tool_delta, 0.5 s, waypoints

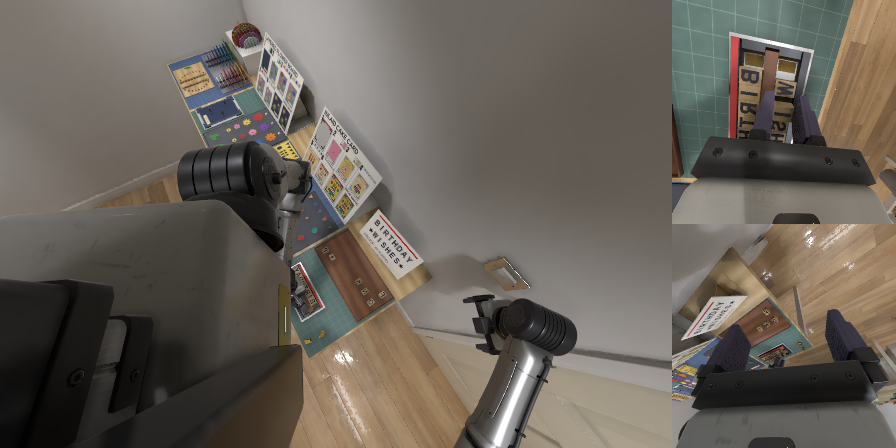R 355 607 -18, 0 100 0, 9 0 -100, 94. L -145 904 54, 21 91 -36, -86 0 -52, 25. Base. Head 85 68. Camera 1776, 0 93 38, 100 0 0

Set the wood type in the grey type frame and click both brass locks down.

R500500500 L491499512500500500510 B500500500
